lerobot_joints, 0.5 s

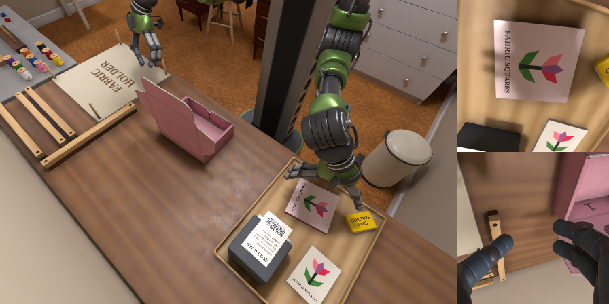R joints 7 -10 124 -16 -86 -99, 478 -244 178, 37 36 -85, -20 93 31, 39, tips 0 -28 145, 12 28 147, -12 27 147. L joints 20 7 95 -39 -92 -105, 465 439 99, 0 0 -100, -18 98 0, 126, tips 0 97 131, 12 -94 134, -12 -96 133. Torso joints 739. Base. Camera 824 408 690, -41 -34 -84, -65 76 1
{"right_j1.pos": 7.2, "right_j2.pos": -9.9, "right_j3.pos": 124.0, "right_j4.pos": -15.6, "right_j5.pos": -86.2, "right_j6.pos": -98.9, "right_grip.pos": 31, "right_thumb_x.pos": 0.0, "right_thumb_y.pos": -28.5, "right_thumb_z.pos": 145.1, "right_index_x.pos": 11.5, "right_index_y.pos": 28.1, "right_index_z.pos": 147.0, "right_middle_x.pos": -11.5, "right_middle_y.pos": 27.3, "right_middle_z.pos": 146.6, "left_j1.pos": 20.5, "left_j2.pos": 6.5, "left_j3.pos": 94.8, "left_j4.pos": -39.5, "left_j5.pos": -92.4, "left_j6.pos": -105.0, "left_grip.pos": 100, "left_thumb_x.pos": 0.0, "left_thumb_y.pos": 96.6, "left_thumb_z.pos": 131.3, "left_index_x.pos": 11.5, "left_index_y.pos": -94.4, "left_index_z.pos": 133.7, "left_middle_x.pos": -11.5, "left_middle_y.pos": -95.7, "left_middle_z.pos": 133.0, "t1.pos": 739.3, "forward.pos": 0.0, "left.pos": 0.0, "turn_left.pos": 0.0}

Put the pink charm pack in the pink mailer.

{"right_j1.pos": 7.2, "right_j2.pos": -9.9, "right_j3.pos": 124.0, "right_j4.pos": -15.6, "right_j5.pos": -86.2, "right_j6.pos": -98.9, "right_grip.pos": 31, "right_thumb_x.pos": 0.0, "right_thumb_y.pos": -28.7, "right_thumb_z.pos": 145.1, "right_index_x.pos": 11.5, "right_index_y.pos": 27.2, "right_index_z.pos": 146.4, "right_middle_x.pos": -11.5, "right_middle_y.pos": 27.0, "right_middle_z.pos": 146.4, "left_j1.pos": 20.7, "left_j2.pos": 6.8, "left_j3.pos": 88.7, "left_j4.pos": -39.4, "left_j5.pos": -87.8, "left_j6.pos": -101.4, "left_grip.pos": 100, "left_thumb_x.pos": 0.0, "left_thumb_y.pos": 81.7, "left_thumb_z.pos": 141.7, "left_index_x.pos": 11.5, "left_index_y.pos": -80.2, "left_index_z.pos": 143.2, "left_middle_x.pos": -11.5, "left_middle_y.pos": -81.2, "left_middle_z.pos": 143.2, "t1.pos": 739.3, "forward.pos": -0.1, "left.pos": 0.0, "turn_left.pos": 0.0}
